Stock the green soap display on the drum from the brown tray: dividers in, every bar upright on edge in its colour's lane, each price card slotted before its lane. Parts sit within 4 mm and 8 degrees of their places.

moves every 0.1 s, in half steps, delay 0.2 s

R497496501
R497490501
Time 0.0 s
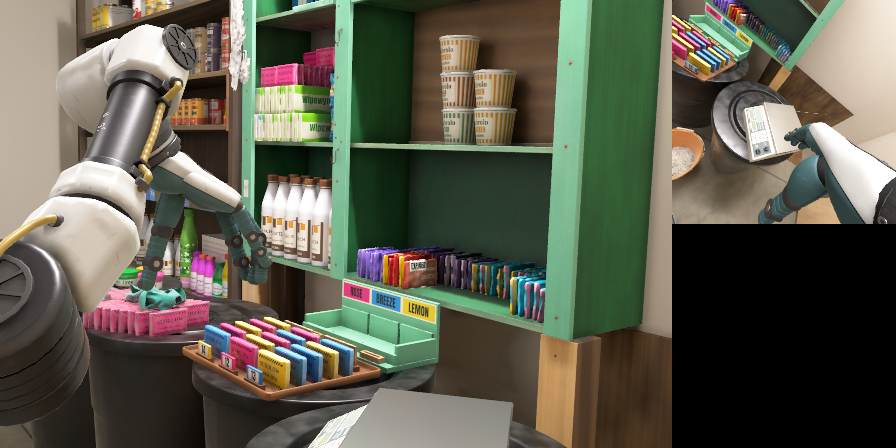C506 R459534450500600500584500554096t515488623i521606624m504606625r487607622l472604602e440529372

R497476503e495480496
R497462503501500498500e490468498
R497458503e486464496
R495478502e488480497
R499492502499500502500
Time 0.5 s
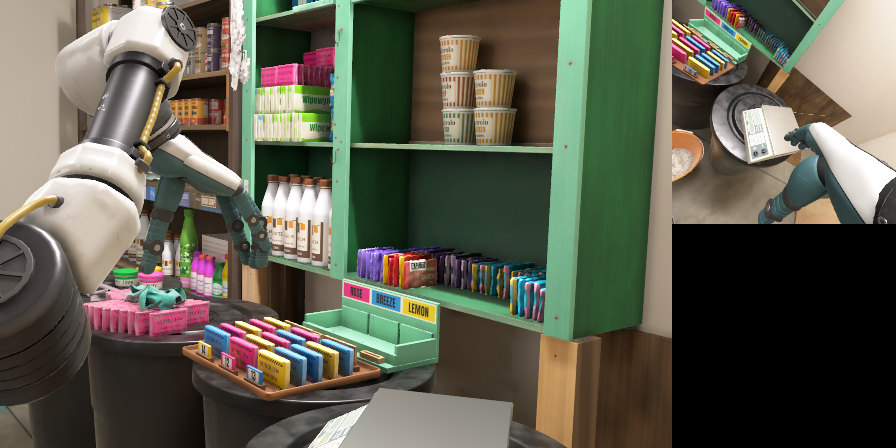C506 R459528450501600501584499554096t515488623i521606624m504606625r487607622l472604602e439525372

hold
hold
hold
hold
hold
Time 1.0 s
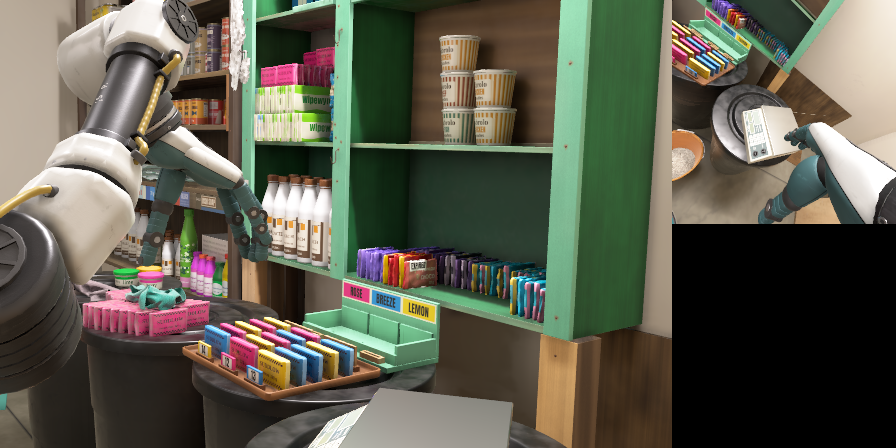C506 R459528450500600500584500554096t515488623i521606624m504606625r487607622l472604602e438524373

Rr500499500
Ri501500500m501500500r500482501l500495503
Ri502500500r501452490l503467506
Ri502500500m502500500r502438461l507440489
Rr502457449l507443460
Rr501483462l502471455
Rr501498481l500496471
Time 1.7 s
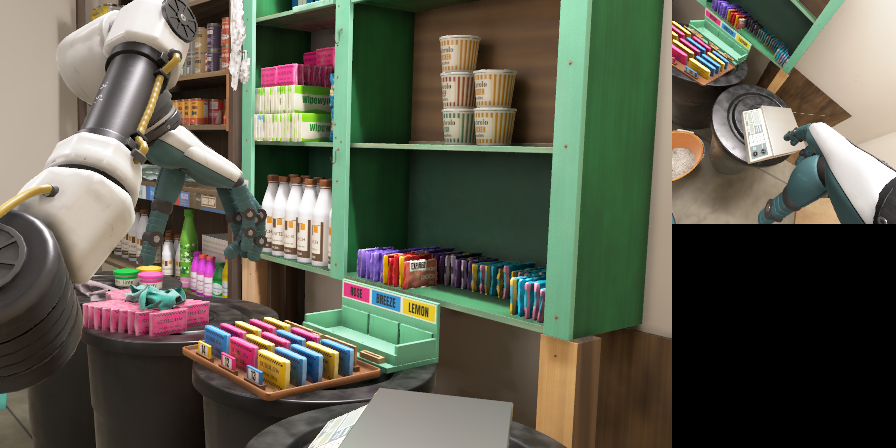C506 R459528450500600500584500554096t515488623i523605624m506606625r489546597l477554601e438524373

Rl500502489
Rt500504501i500494501m500495500r500500496
R497488503t500512501i500485501m500488500l501500498
R497480503t500512501i501486501m500488500
R497480503t500513500i501489500m500488500
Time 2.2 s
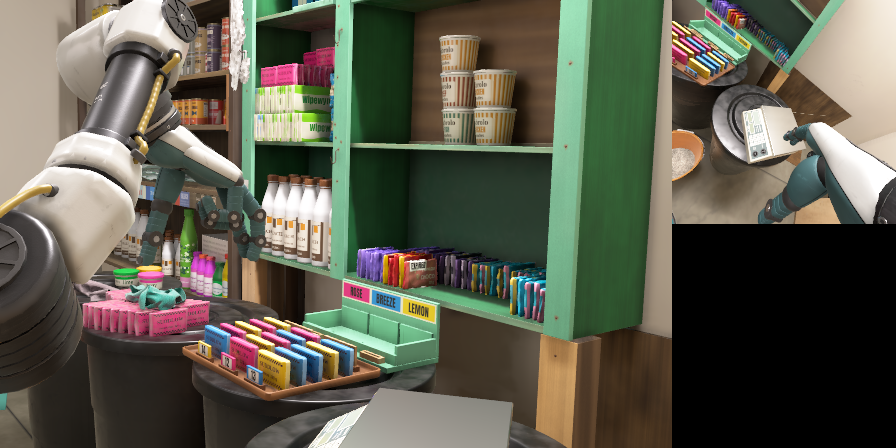C506 R459528450500600500584500554096t515490624i523601625m506603625r490540567l478539561e439524373

Rt500512500i500489500m500488500
Rt500513500i500489500m500488500
Rt500513500i500489500m500488500
Rt500511500i500488500m500488500
Rt500510500i500488500m500488500
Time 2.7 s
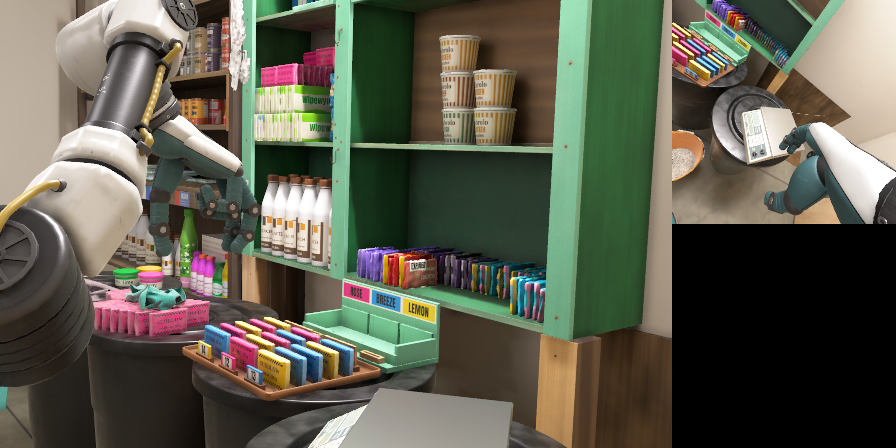C506 R459525451500600500584500554055t515511624i524580626m506583625r490540567l479539560e440524374

Rt500509500i500487500m500488500
R497494503t500509500i500494500m500488500
Rt500510500i500493500m500495500
R497494503t500504500m500495500
Rt500504500
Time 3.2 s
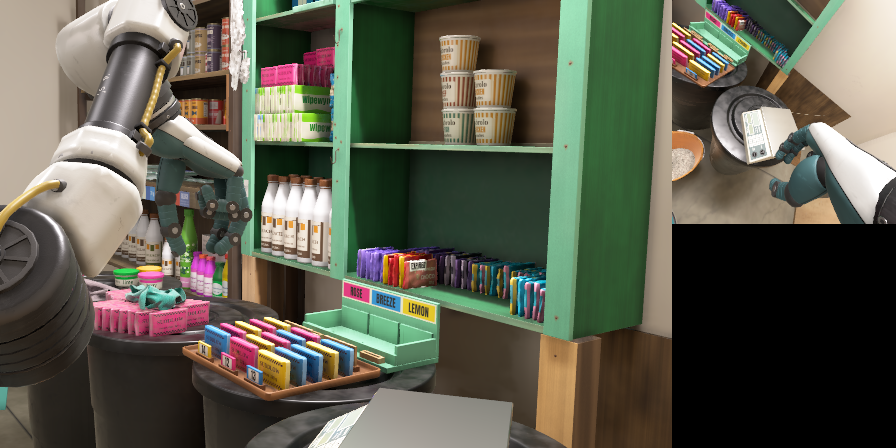C506 R459525451500600500584500554023t515526625i524564626m506564626r490540567l479539560e440524375

R497496503t500501499i500498499m500498499r500500499
Rt500507498i499496498m500496498r500501498l500500498
Rt500501500i500499500m500499500r500501500l500500499
R497496503t500505499i500498500m500498500r500500499
R494498504502502501500t501508498i499497499m500496499r500500497l501500498
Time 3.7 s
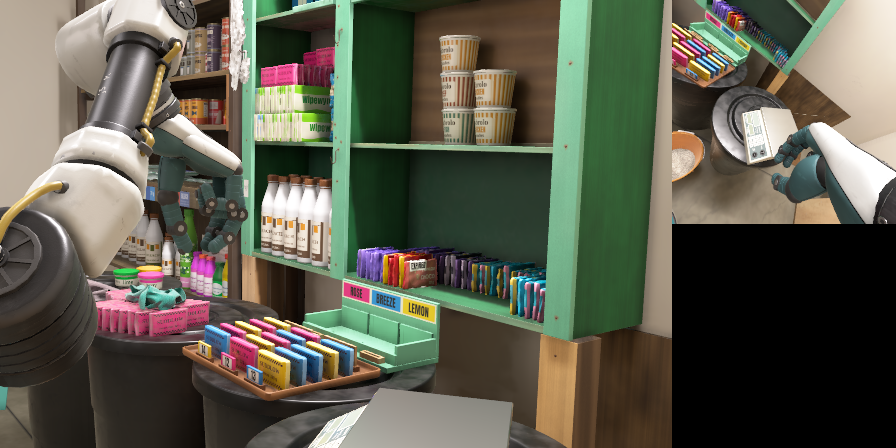C506 R459525451500600500584500554010t515534623i523558624m506559624r490540565l478539559e440524375

R490498507505502504500t500499500i500502500m500501500r500500501l501500501
R489500510508504506500t499496502
R485500513511506509500t499495502r500500502
R482502516512506512500
R478502519515508516500
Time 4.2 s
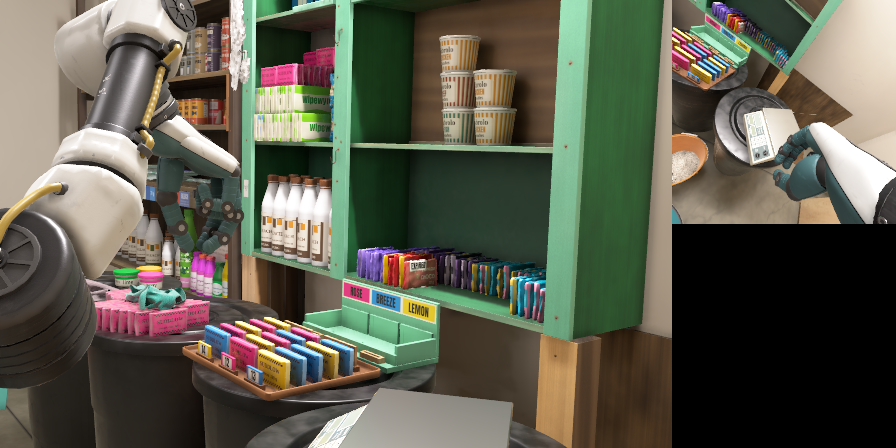C506 R457525452497600504585501552011t515534624i524560625m506560625r490540566l479539560e439525375

R477502522517510516500
R473502525519510520500
R470502526520512523500
R466500526523514526500
R463498527524516529500
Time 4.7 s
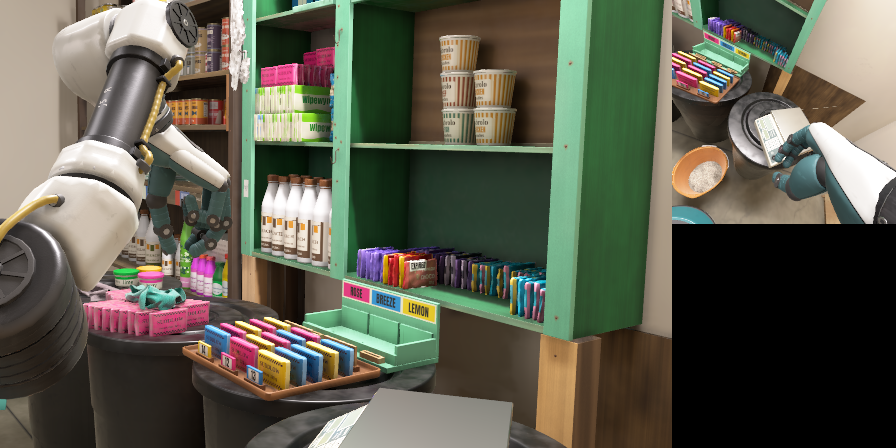C506 R451526458483597519589507546012t515533624i524560625m506560625r490540566l479539560e438527375

R462496529526518534500
R460494530526520539500
R458492529526522543500
R458490529525522547500
R458486529526524549500
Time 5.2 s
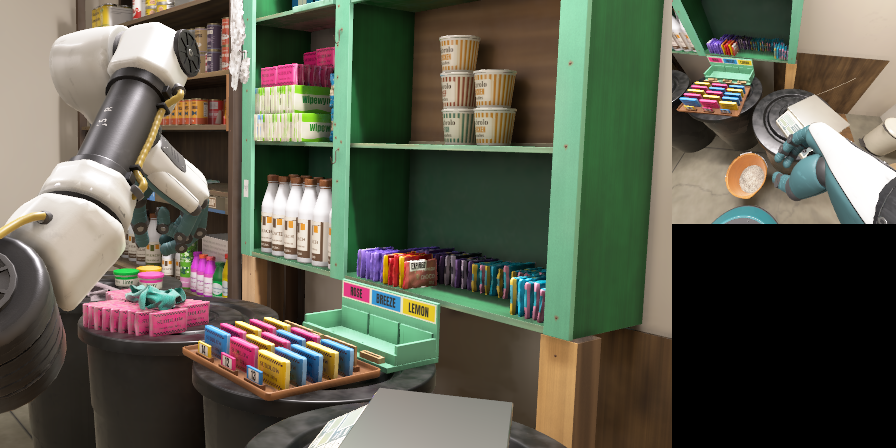C506 R442526465461581543591524535012t515533624i524560625m506560625r490540566l479539560e434529373

R458482529526526554500
R457478526523528559500
R460476524523528565500
R463472523521530569500
R467470520519530573500
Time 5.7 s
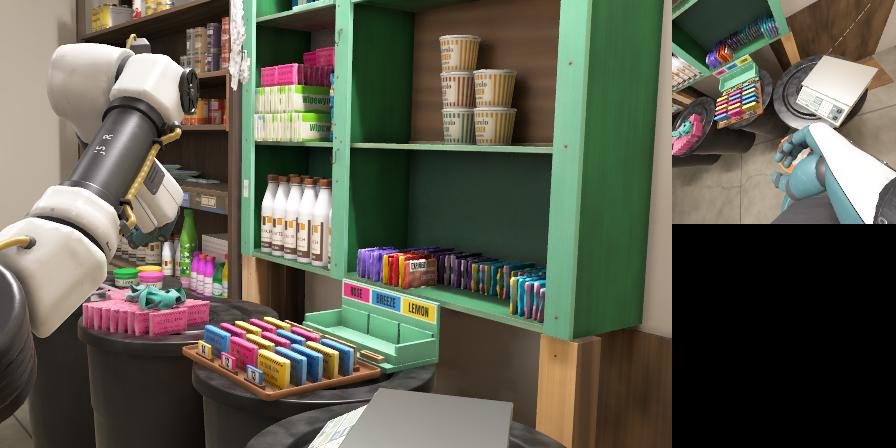C506 R431521473444546569578558524012t515533624i524560625m506560625r490540566l479539560e430533371

R470468517516530576500
R477470516514530579500
R481468513512530585500
R486468511510530588500
R491466509508530592500
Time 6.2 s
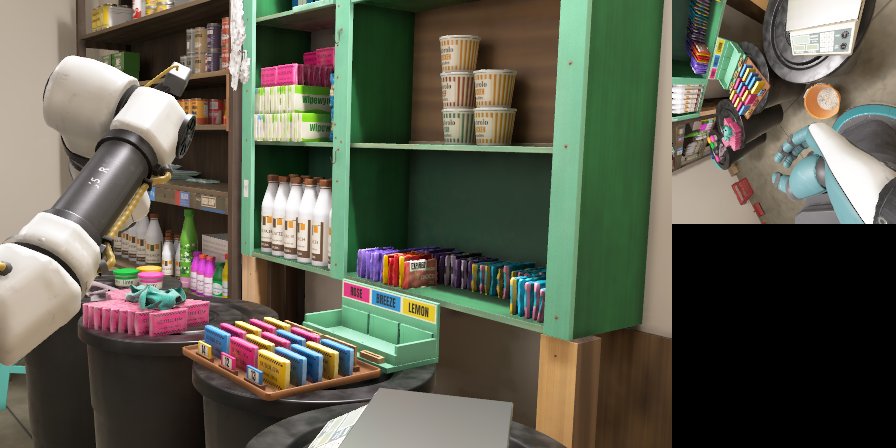C506 R424512478451498587532593520012t515533624i524560625m506560625r490540566l479539560e424536369

R498462508510528597500
R508456506514526603500
R523446502519526612500
R540440499525528617500
R558442494529528610500
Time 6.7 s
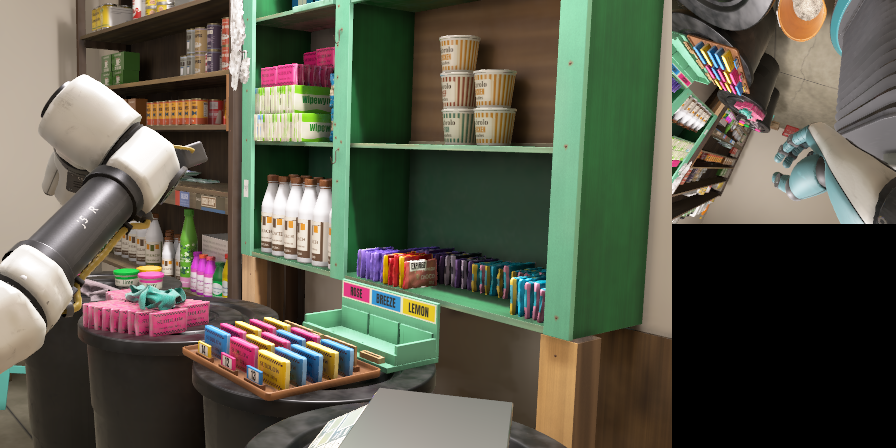C506 R426501479492463593457585530012t515533624i524560625m506560625r490540566l479539560e418538365

R577450487530528602500
R588464481530530597500
R595482475529530595500
R597502470528530592500
R601520467526532591500
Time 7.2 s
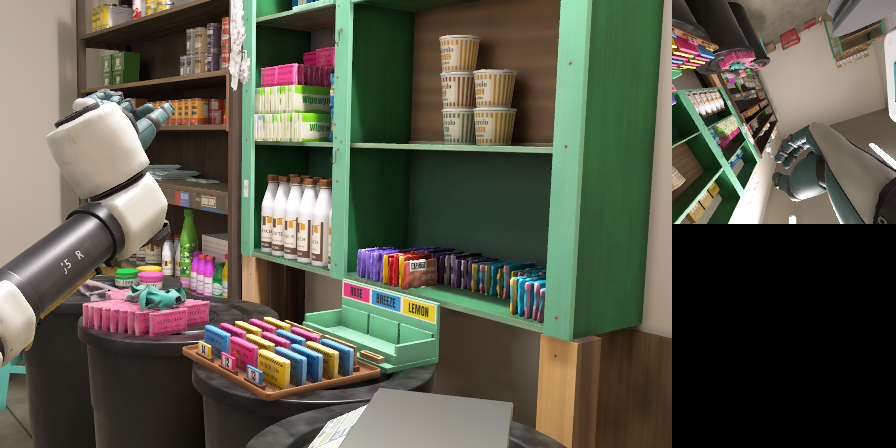C506 R449490474557466575421503561012t515533624i524560625m506560625r490540566l479539560e411538361

R596540463524532590500
R591556460523532590500
R580572460520530586500
R570584457519530584500
R559592459516530580500
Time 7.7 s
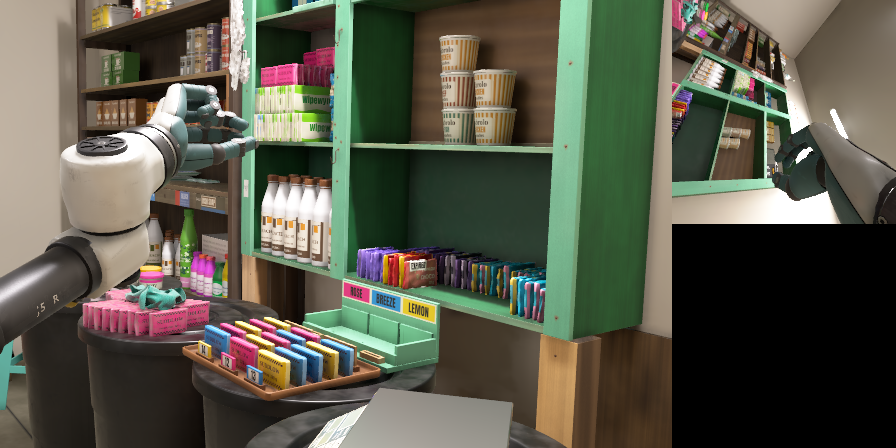C506 R472501464583507555458443571012t515533624i524560625m506560625r490540566l479539560e404539359

R546600457514532579500
R535602457512532574500
R522604457509530570500
R509602460507528567500
R500598462506528562500
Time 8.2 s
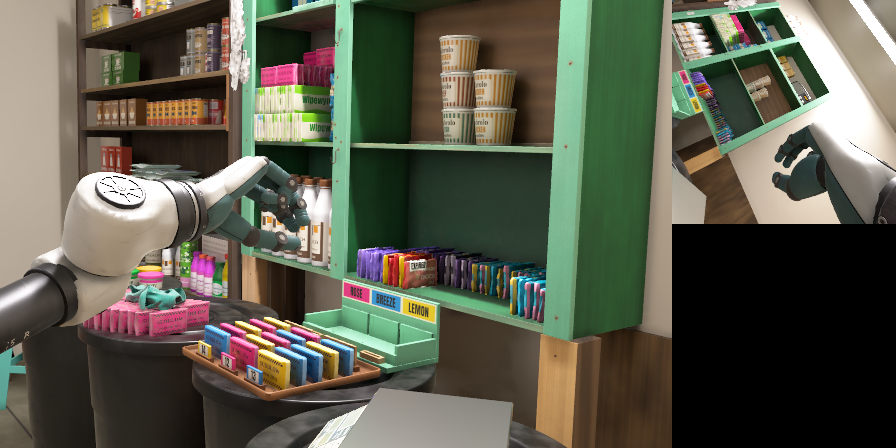C506 R485528452573557538523427564012t515533624i524560625m506560625r490540566l479539560e398540357

R490592465505526557500
R485586466503524552500
R479578468501522547500
R477572469500522544500
R474562475499520539500
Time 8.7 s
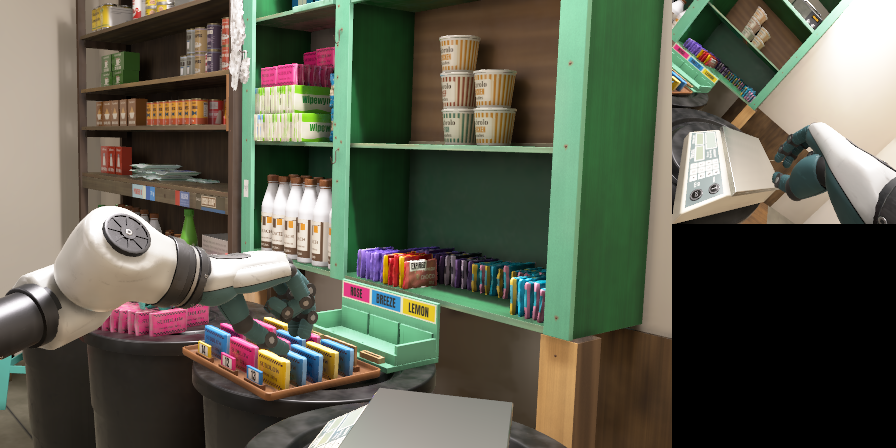C506 R482553442543586529569448550012t515533624i524560625m506560625r490540566l479539560e394540355

R475552478499516535500
R475544482497514530500
R479536484497512525500
R481530489500510520500
R486520491498508514500
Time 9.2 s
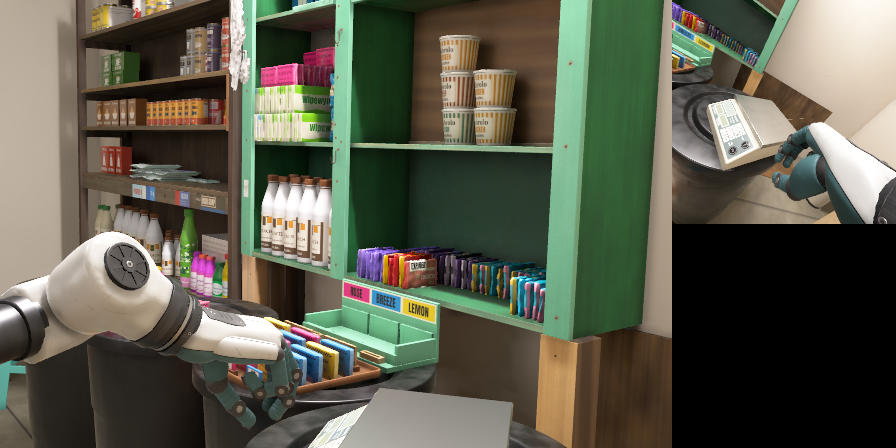C506 R475569435518595523589474538012t515533624i524560625m506560625r490540566l479539560e392540355

R489512495498504510500
R494504499
R497500501499500502500
R499498502
hold
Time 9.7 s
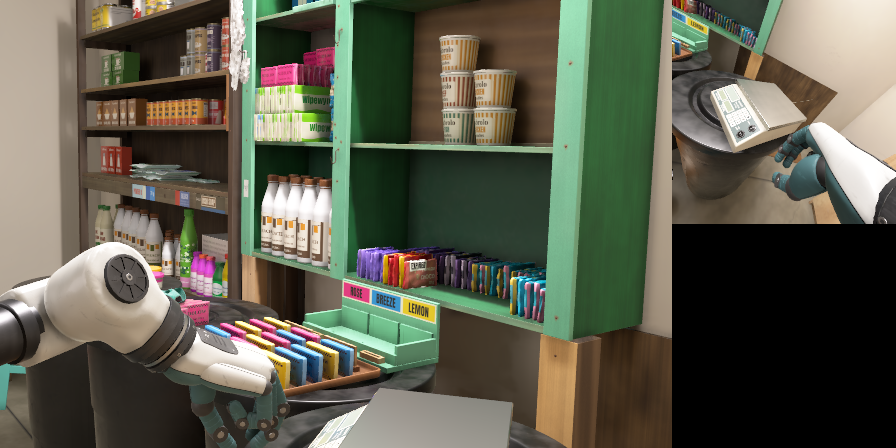C506 R472573433510597522592483534012t515533624i524560625m506560625r490540566l479539560e391539354

hold
B500501500
B499506501
B497515503
B495525505
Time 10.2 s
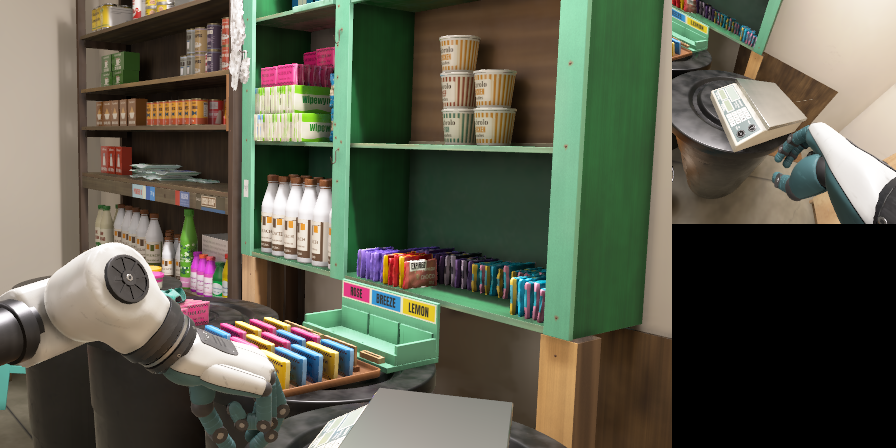C506 R472573433510597522592483534012t515533624i524560625m506560625r490540566l479539560e391539355

B493534507
B492542509
B490549511
B489554512
B487559512
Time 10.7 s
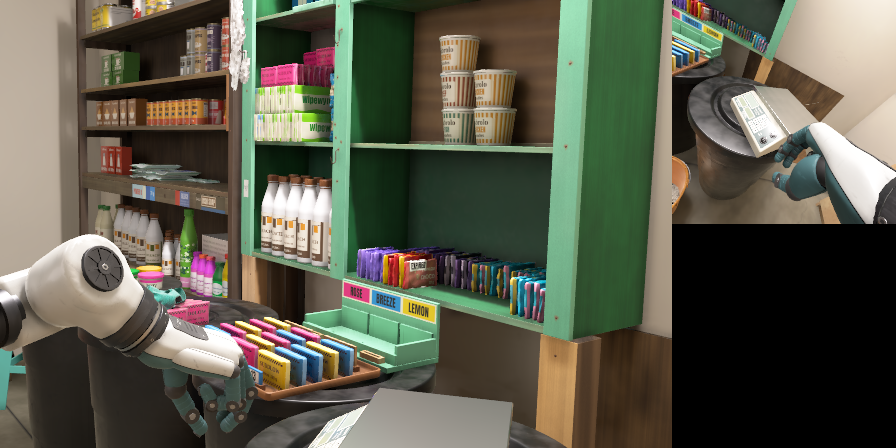C506 R460573450509597522591483537012t515533624i524560625m506560625r490540566l479539560e380540369

B487563513
B487565514
B486568515
B486567514
B486565514
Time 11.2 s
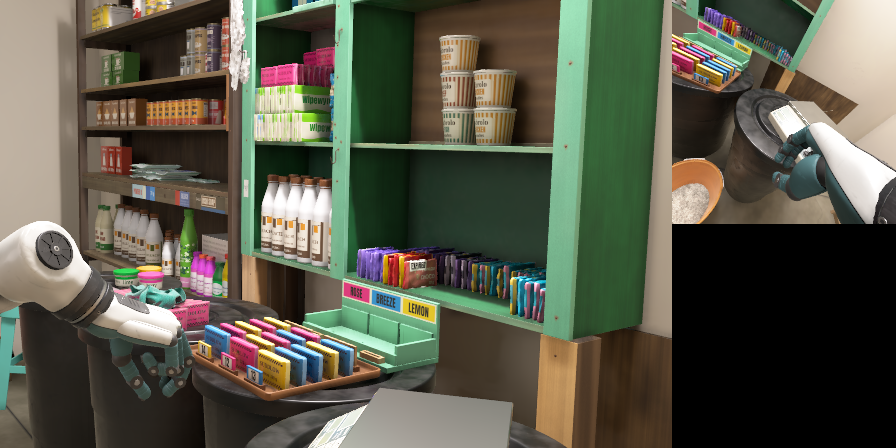C506 R436573478508597523590483541012t515533624i524560625m506560625r490540566l479539560e361539394

B487562513
B488558512
B490553511
B491546510
B492539508
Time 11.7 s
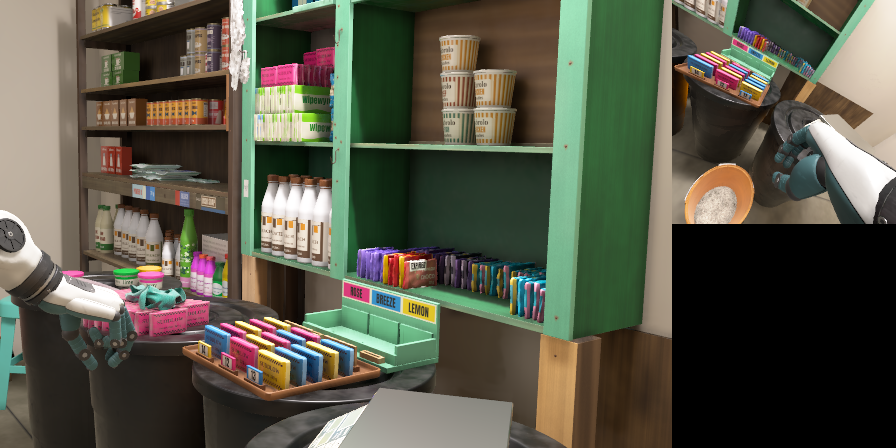C506 R412573505507597523588483545012t515533624i524560625m506560625r490540566l479539560e342539416

B494530506
B496521504
B498512503
hold
B505501501
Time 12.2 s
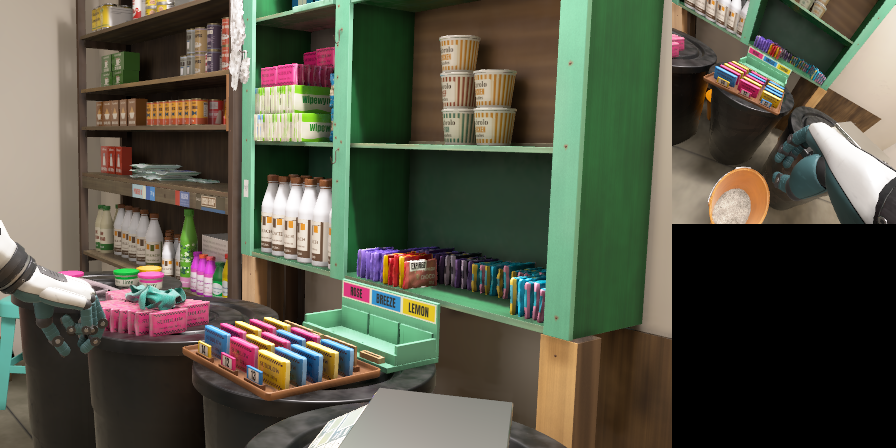C506 R401573517507597523587483547012t515533624i524560625m506560625r490540566l479539560e332539427

B511502502
B518504503
B524505505
B531507506
B536509507
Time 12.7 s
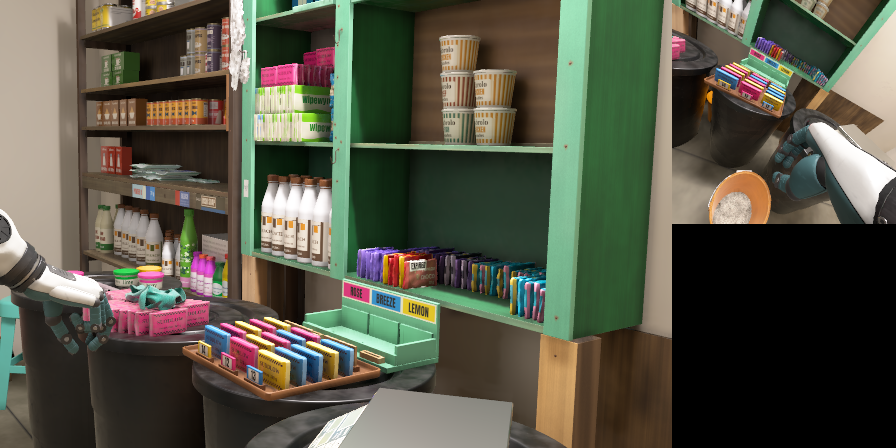C506 R405573523507597524586483547012t515533624i524560625m506560625r490540566l479539560e336540433

B541510507
B545511508
B549511509
B552512510
B555513511
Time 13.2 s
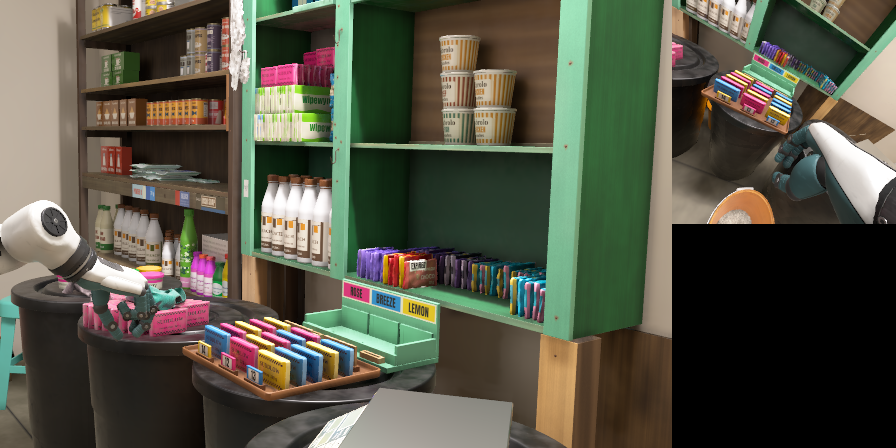C506 R417573544506597524585483550012t515533624i524560625m506560625r490540566l479539560e351539452

B557514511
B558514511
B559514511
B558514511
B557514511
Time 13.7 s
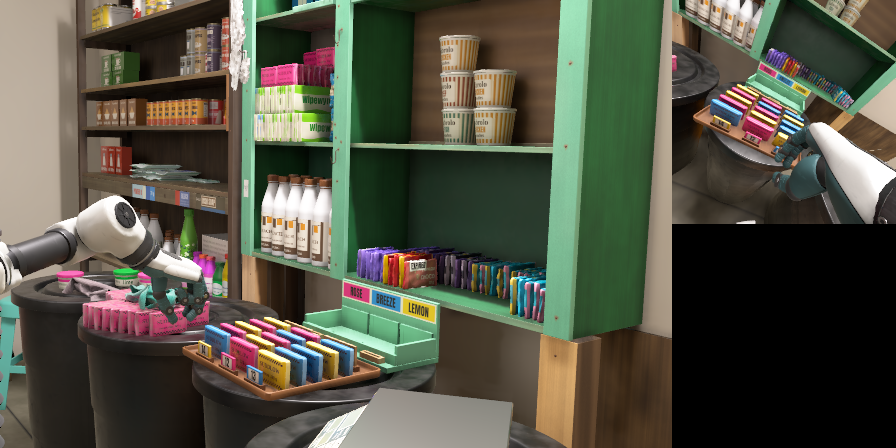C506 R433573574505597524583483553012t515533624i524560625m506560625r490540566l479539560e371539480

B555513510
B553512510
B550512509
B545511509
B541510508
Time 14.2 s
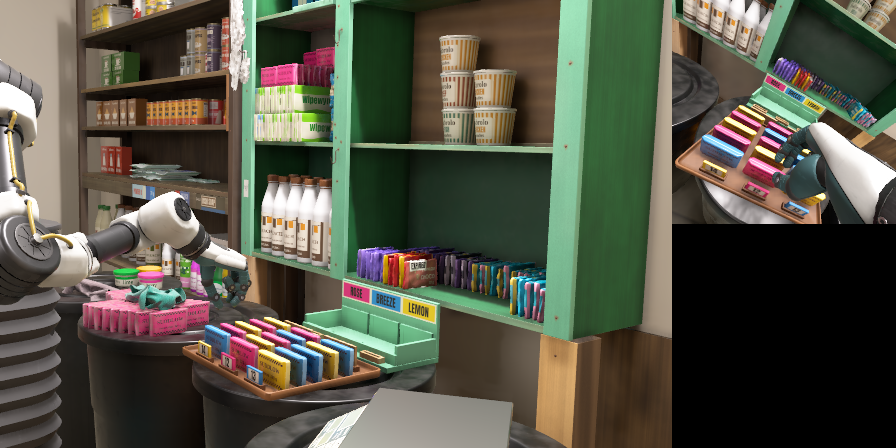C506 R448573603504597524581483556012t515533624i524560625m506560625r490540566l479539560e389539506

B536508507
B532507505
B525506504
B519505504
B512503503
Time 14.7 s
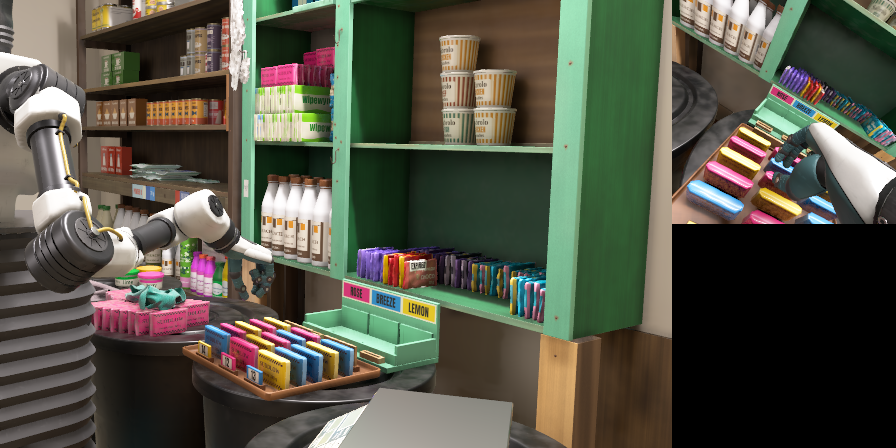C506 R456573622503597524580483558012t515533624i524560625m506560625r490540566l479539560e400539524

hold
hold
hold
hold
hold
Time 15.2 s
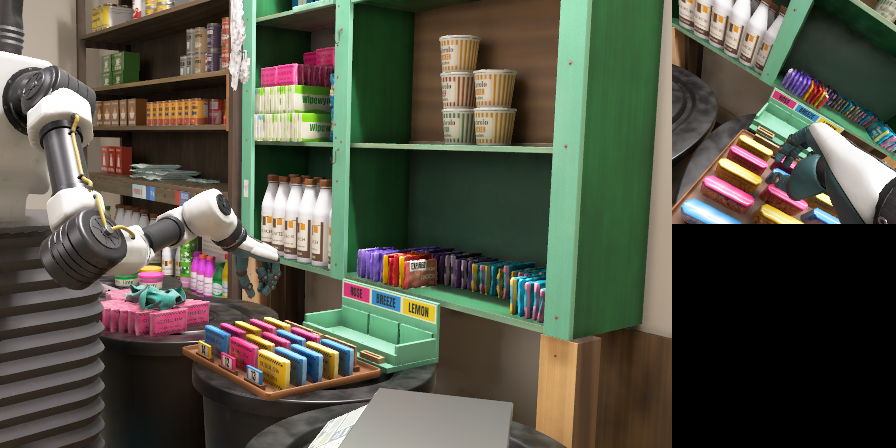C506 R457573625503597524579483558012t515533624i524560625m506560625r490540566l479539560e401539527

R508504510499500502500
R518510517500500504500
R539522529501500512500
R556532541503498517500
R572540553503498521500
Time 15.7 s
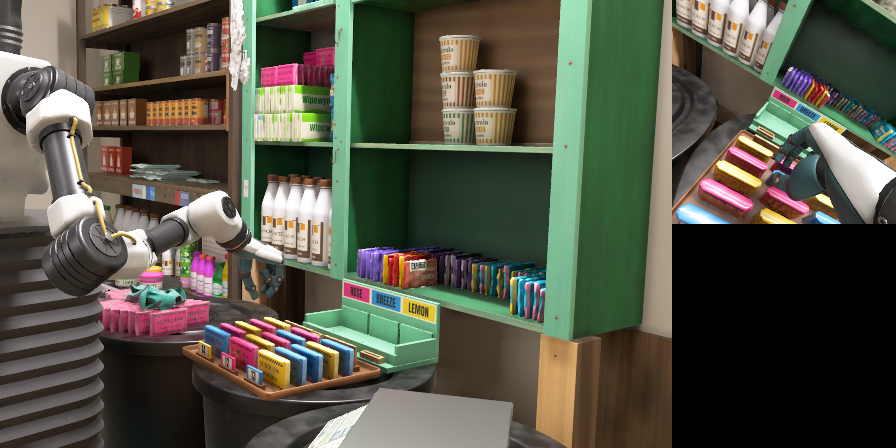C506 R461575628500597524580486558012t515533624i524560625m506560625r490540566l479539560e402544533

R579546558505500522500
R572546555504500520500
R555544543503500517500
R534532527502500510500
R516520512500500504500
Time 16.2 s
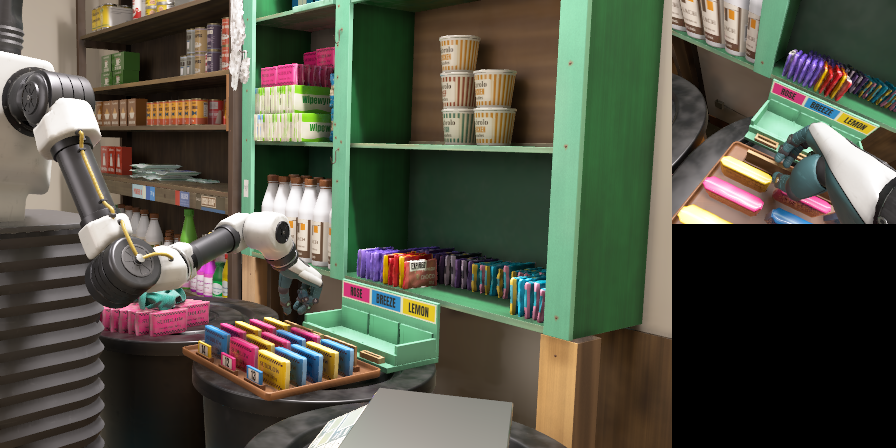C506 R478587641481594527581499559012t515533624i524560625m506560625r490540566l479539560e410553557

R505508504500500500500
hold
hold
hold
hold
hold
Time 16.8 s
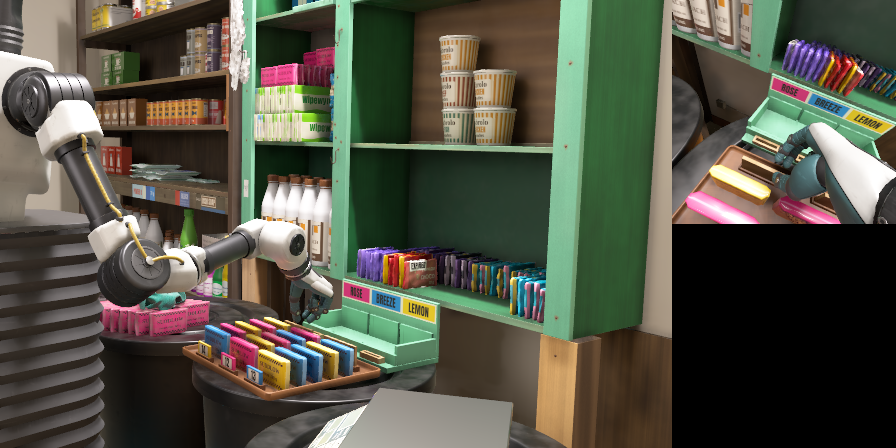C506 R481590643480594528581500559012t515533624i524560625m506560625r490540566l479539560e411554561

R499496497
hold
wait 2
R498502499
R498510499
R498520499
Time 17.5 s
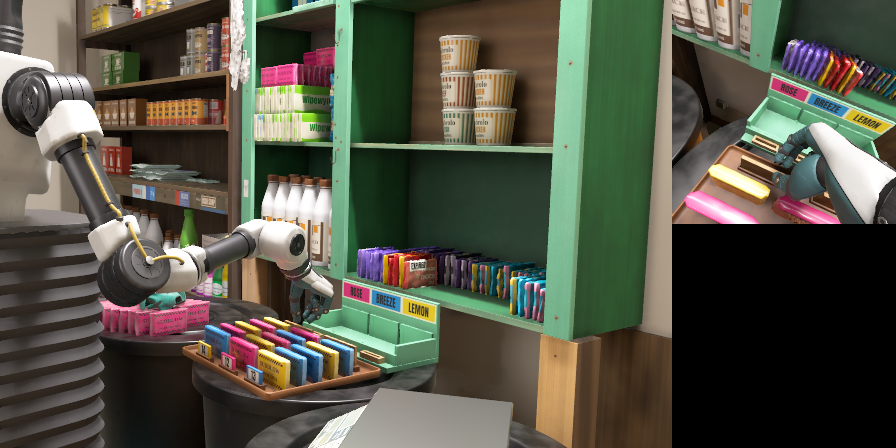C506 R481591643480594528581500559012t515533624i524560625m506560625r490540566l479539560e411553561

R498526499t500506500i500496500m500496500
R498522499501500498500
R497516501i500495500m500496500
Rt500505500i500495500m500496500
R498500499t500501499i500499500m500501500
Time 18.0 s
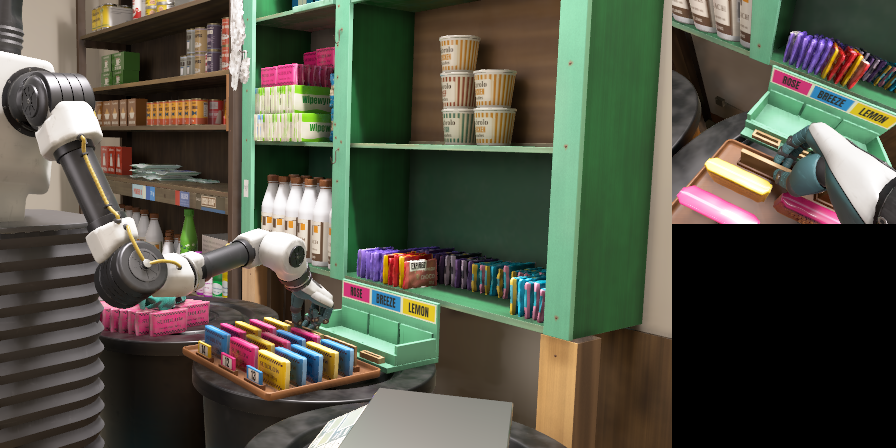C506 R481597642480594528581499559004t515538625i524557625m506557625r490540566l479539560e409555562

Rt501509497i499497499m500498499r500500499l500500499
Rt502517493i498494497m500494497r500500497l500500497
R497492501t503522491i498490496m499490495
R497484501r500500497l501500497
R497466501t502520492i498489495r500500497l501501498
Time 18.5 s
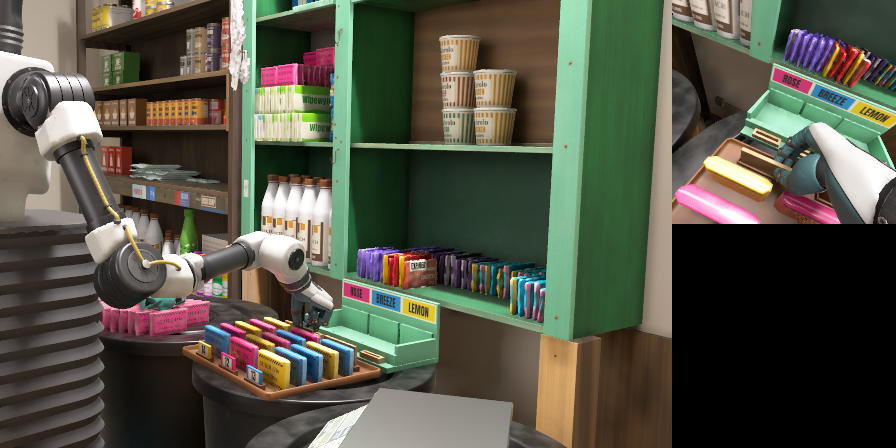C506 R481597642480594528581499559001t515540624i524556625m506556625r490540564l479539557e409555562

R498448499l501501498
R498436499r500500497l500500498
R498436499500502500500
R501446503500508500500r500501497l500500498
R505460504500516500500
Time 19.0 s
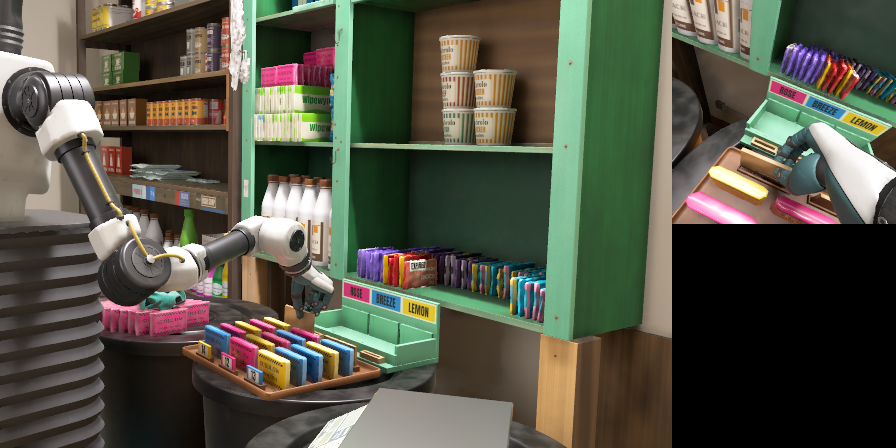C506 R481585642480594528581499559001t515540624i524555625m505556625r490540560l479540554e413552559

R507476508500524500500r500501498l500501498
R511488509500532500500
R512494512501538498500r500501498
R513496510499540497500
R515496511499540497500l500501499
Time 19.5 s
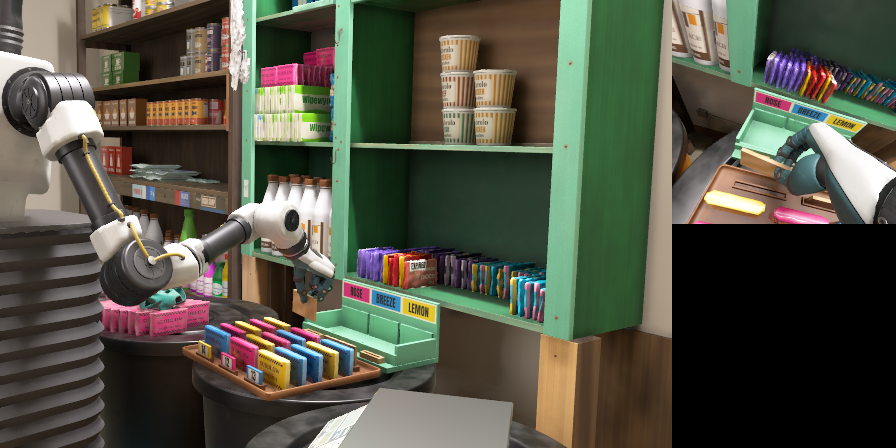C506 R484580644487594532592499539001t515540624i524555625m505556625r490541557l478541552e410555565

R515496511498540499500r499501499
R514496513500542500500
R512494512500542500500
R514494513499542497500
R515496511499540497500
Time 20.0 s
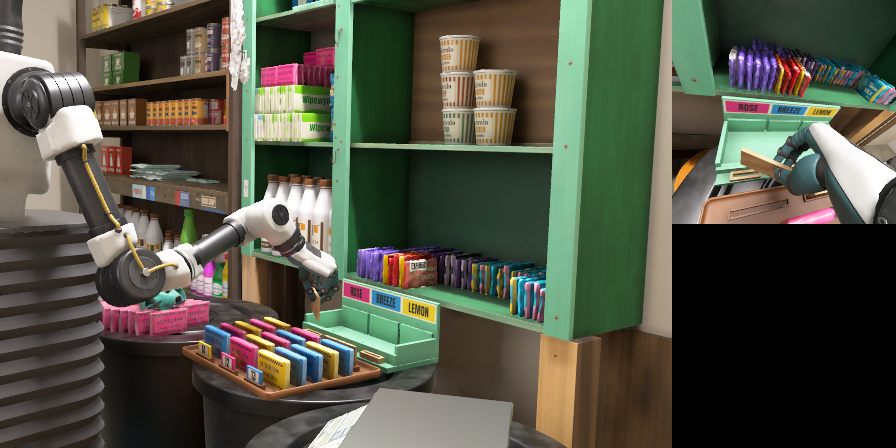C506 R488580647500594534600499504001t515540624i524555625m505556625r490542556l478542551e404559580

R514496513499540497500
R514496513498540499500
R514494513498542499500
R515494511499542497500
R514494513501542498500
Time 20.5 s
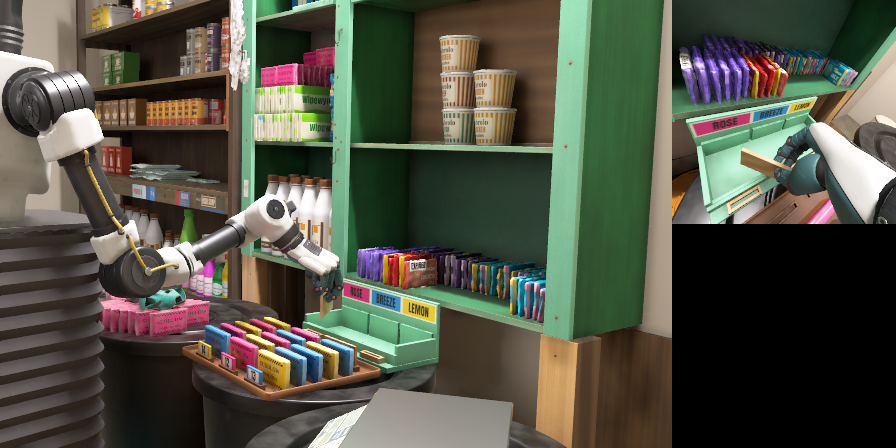C506 R493580650512594531595498469001t515540624i524555625m505556625r490542556l478542551e402558596

R514496513501540498500
R514494513499540497500
R514496513498540499500
R514494513500540500500
R516496514500536500500
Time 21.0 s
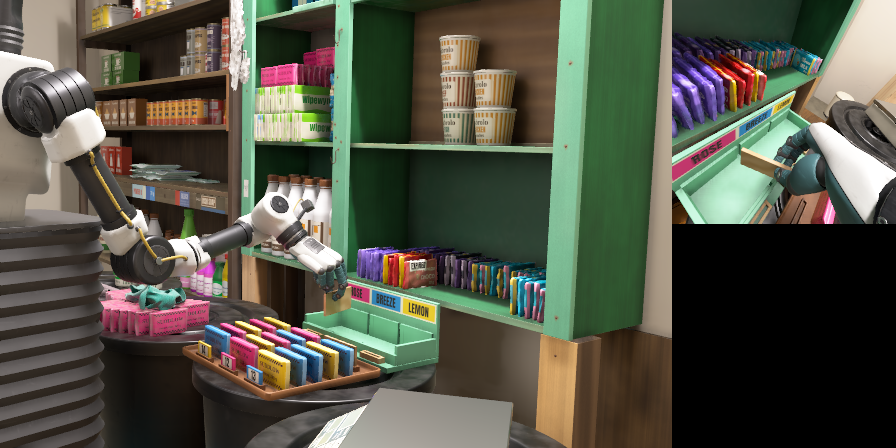C506 R498579654525594523575497434001t515540624i524555625m505556625r490542556l478542551e404553609

R516500514499530497500
R517502515499522497500
R515504511500512500500
R509504509500506500500
R503502503
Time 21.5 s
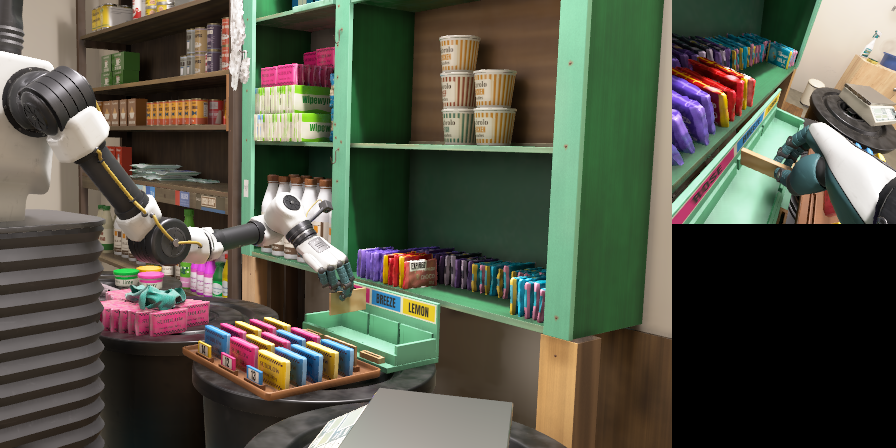C506 R503580657529594518561496421001t515540624i524555625m505556625r490542556l478542551e410546619

R499498502
hold
hold
R501498503502504501500
R503500503503506503500
R503500503503506503500
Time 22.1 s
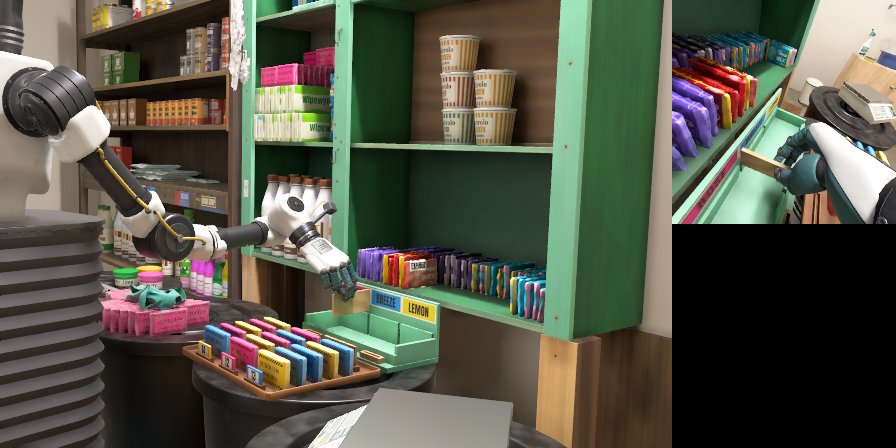C506 R503581657530594517559496419001t515540624i524555625m505556625r490542556l478542551e411545620

hold
hold
hold
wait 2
R497498501
R496500500
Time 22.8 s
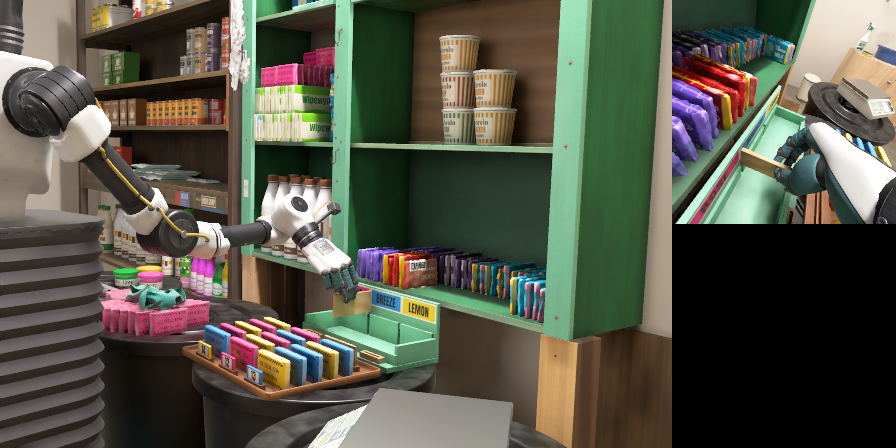C506 R504582658529594518557498418001t515540624i524555625m505556625r490542556l478542551e412543621

R496500500
R496500498
R498500499
R498500499
R498500499
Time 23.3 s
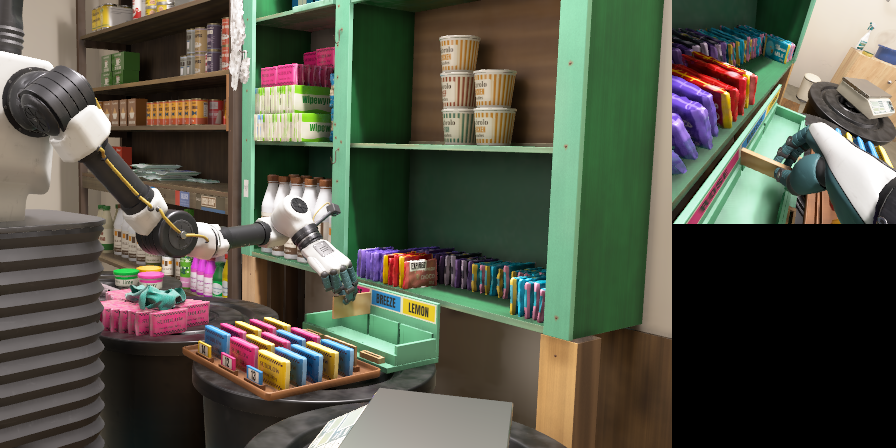C506 R504583658528594518557498418001t515540624i524555625m505556625r490542556l478542551e412544620

R498500499
R498502499
R497504501
R497506501
R497506501
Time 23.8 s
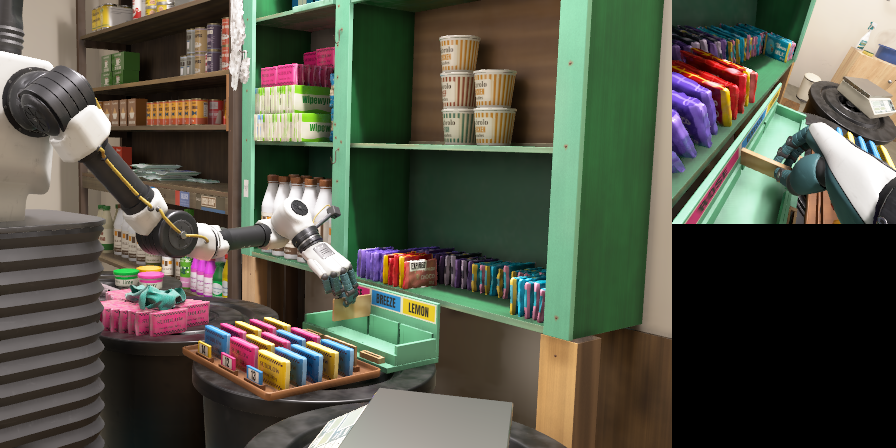C506 R504584658528594518557498418001t515540624i524555625m505556625r490542556l478542551e412544620

R500506500
R500508500
R500508500
R497508501
R497508501
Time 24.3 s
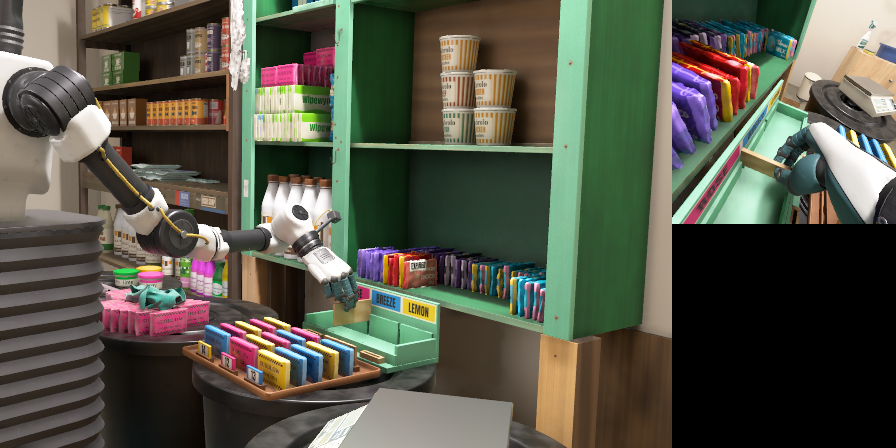C506 R504587658528594518557498418001t515540624i524555625m505556625r490542556l478542551e412543621

R497506501
R498504499
R498502499
hold
R498500499t502519493i497489496m500490495r500501500
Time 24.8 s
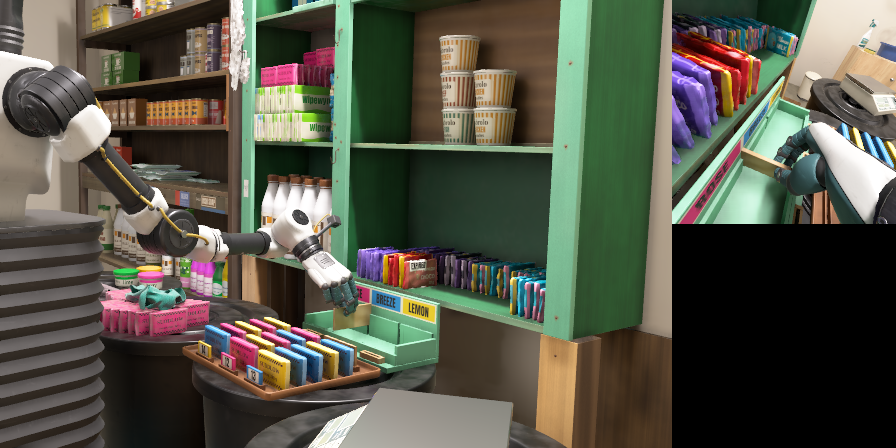C506 R504590658529594518557498418001t515540624i524555625m505556625r490542556l478542551e412543621

R498500499
R496500498
R497500501
R497504501
R497506501
